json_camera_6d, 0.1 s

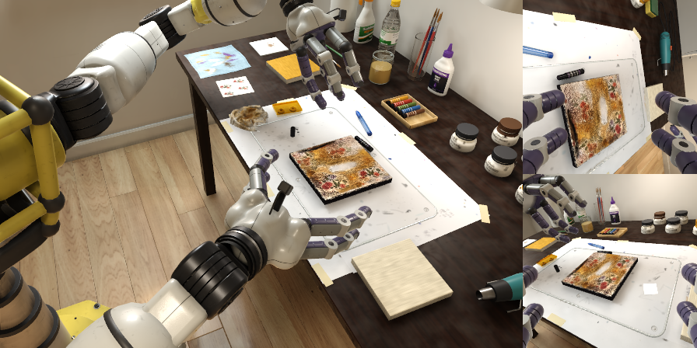R 100 44 900, 52 -33 79, 80 52 -31, 198, tips 29 -112 235, 29 112 235, -29 112 235, -29 -111 234. L 203 -222 1155, 43 90 1, 11 -5 -99, 123, tips 29 74 235, 29 -74 235, -29 -74 235, -29 74 235. Camera 1551, -1 -74 -68
{"right": {"position": [0.100, 0.044, 0.900], "rotation": [0.304, -0.792, -0.529, 0.797, 0.516, -0.314], "gripper": 0.198, "thumb": [0.029, -0.112, 0.235], "index": [0.029, 0.112, 0.235], "middle": [-0.029, 0.112, 0.235], "ring": [-0.029, -0.111, 0.234]}, "left": {"position": [0.203, -0.222, 1.155], "rotation": [0.897, -0.425, 0.121, 0.112, -0.047, -0.993], "gripper": 0.123, "thumb": [0.029, 0.074, 0.235], "index": [0.029, -0.074, 0.235], "middle": [-0.029, -0.074, 0.235], "ring": [-0.029, 0.074, 0.235]}}

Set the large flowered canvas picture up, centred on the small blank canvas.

{"right": {"position": [0.130, 0.038, 0.937], "rotation": [0.342, -0.776, -0.530, 0.770, 0.554, -0.315], "gripper": 0.198, "thumb": [0.029, -0.112, 0.235], "index": [0.029, 0.112, 0.235], "middle": [-0.029, 0.112, 0.235], "ring": [-0.029, -0.111, 0.235]}, "left": {"position": [0.218, -0.193, 1.173], "rotation": [0.909, -0.360, 0.211, 0.198, -0.071, -0.978], "gripper": 0.124, "thumb": [0.029, 0.074, 0.235], "index": [0.029, -0.075, 0.235], "middle": [-0.029, -0.075, 0.235], "ring": [-0.029, 0.075, 0.235]}}
